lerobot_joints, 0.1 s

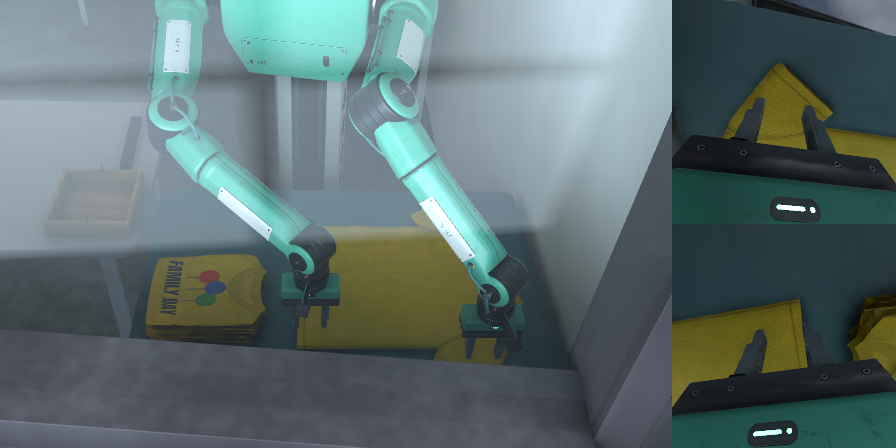R joints 73 -7 -99 51 -99 74 -128, 634 125 71, -1 0 -100, 17 -99 0, 44. L joints 90 -6 129 69 73 54 132, 654 472 72, -1 1 -100, 16 -99 -1, 46. Torso joints 685. Base. Camera 1554 274 1230, -72 -8 -69, -14 99 3
{"right_j1.pos": 73.0, "right_j2.pos": -7.5, "right_j3.pos": -99.5, "right_j4.pos": 51.5, "right_j5.pos": -98.8, "right_j6.pos": 74.4, "right_j7.pos": -128.3, "right_grip.pos": 40, "left_j1.pos": 90.3, "left_j2.pos": -6.0, "left_j3.pos": 128.8, "left_j4.pos": 68.7, "left_j5.pos": 73.0, "left_j6.pos": 54.0, "left_j7.pos": 132.3, "left_grip.pos": 42, "t1.pos": 685.2, "forward.pos": 0.0, "left.pos": 0.0, "turn_left.pos": 0.0}

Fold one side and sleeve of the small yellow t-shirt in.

{"right_j1.pos": 71.7, "right_j2.pos": -9.1, "right_j3.pos": -99.9, "right_j4.pos": 48.0, "right_j5.pos": -99.1, "right_j6.pos": 73.2, "right_j7.pos": -129.9, "right_grip.pos": 40, "left_j1.pos": 87.3, "left_j2.pos": -6.2, "left_j3.pos": 126.1, "left_j4.pos": 66.1, "left_j5.pos": 76.0, "left_j6.pos": 55.3, "left_j7.pos": 132.9, "left_grip.pos": 42, "t1.pos": 683.6, "forward.pos": 0.0, "left.pos": -0.1, "turn_left.pos": 0.0}
